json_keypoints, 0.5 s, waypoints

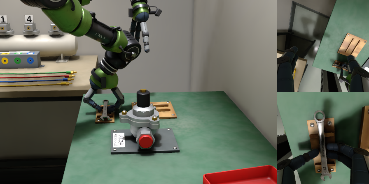R 327 118 8, -1 6 -100, 100 0 -1, 18, tips 0 -18 129, 12 17 130, -12 17 131. L 457 324 192, 0 0 -100, 26 -97 0, 126, tips 0 75 145, 12 -73 147, -12 -74 147. Base. Camera 366 -1021 457, 6 95 -32, 100 -6 0
{"right": {"points": [327.7, 111.0, 127.8, 308.1, 118.0, 8.1, 346.1, 117.8, 7.8], "thumb": [0.0, -17.9, 128.7], "index": [11.5, 17.2, 130.5], "middle": [-11.5, 17.3, 130.5]}, "left": {"points": [457.1, 323.9, 311.9, 476.2, 253.6, 191.8, 438.3, 394.7, 192.1], "thumb": [0.0, 75.3, 145.4], "index": [11.5, -73.5, 146.9], "middle": [-11.5, -73.6, 146.9]}, "base": [0.0, 0.0, 0.000]}

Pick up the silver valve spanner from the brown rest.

{"right": {"points": [327.3, 110.5, 137.1, 304.9, 117.6, 17.5, 348.4, 117.4, 17.2], "thumb": [0.0, -20.9, 129.7], "index": [11.5, 19.7, 130.4], "middle": [-11.5, 19.8, 130.5]}, "left": {"points": [457.1, 323.7, 312.0, 476.2, 253.4, 191.9, 438.3, 394.5, 192.1], "index": [11.5, -73.8, 146.8], "middle": [-11.5, -73.4, 147.2]}}
